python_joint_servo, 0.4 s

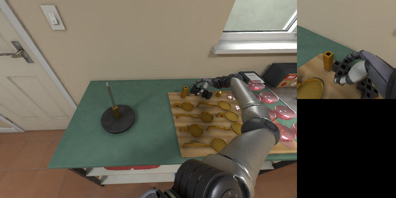R joints 131 103 54 55 -57 -60 -13, 380 -621 86, 31 49 -82, 85 -53 0, 54, tips 13 4 105, 20 71 105, 5 71 105, -8 36 47. Torso joints 681. Base. Head -37 46. Camera 115 -52 575, 56 -41 -72, -60 -80 0
arm.servo_j([2.294, 1.794, 0.938, 0.959, -0.994, -1.051, -0.232])
arm.gripper.move(0.054)
arm.move_thumb(0.013, 0.004, 0.105)
arm.move_index(0.020, 0.071, 0.105)
arm.move_middle(0.005, 0.071, 0.105)
arm.move_ring(-0.008, 0.036, 0.047)
torso.move(0.681)
base.move(0.000, 0.000, 0.000)
head.move(-0.641, 0.802)

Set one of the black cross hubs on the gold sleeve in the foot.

arm.servo_j([2.240, 1.834, 1.242, 1.287, -1.153, -1.289, -0.067])
arm.gripper.move(0.039)
arm.move_thumb(0.015, 0.035, 0.100)
arm.move_index(0.019, 0.055, 0.104)
arm.move_middle(0.005, 0.056, 0.102)
